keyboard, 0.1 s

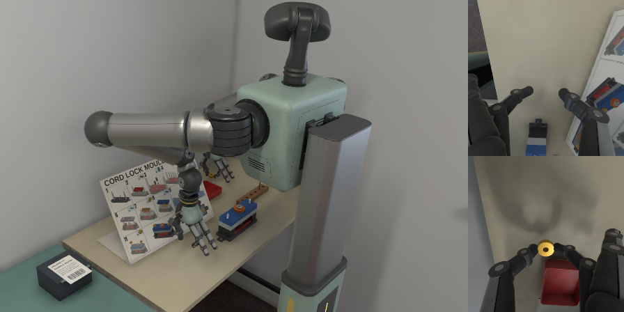R -27 976 1801, 0 100 0, 90 0 -44, 22, tips 0 -21 144, 23 95 136, 0 19 146, -23 94 136. L -86 925 1232, 0 100 0, -80 0 60, 42, tips 0 30 145, 23 -102 129, 0 -29 147, -23 -100 131. Base. Camera 1018, 3 44 90, 100 -8 0

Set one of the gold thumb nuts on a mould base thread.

R> d1 r17 s5 x14 ring 0 -2 1
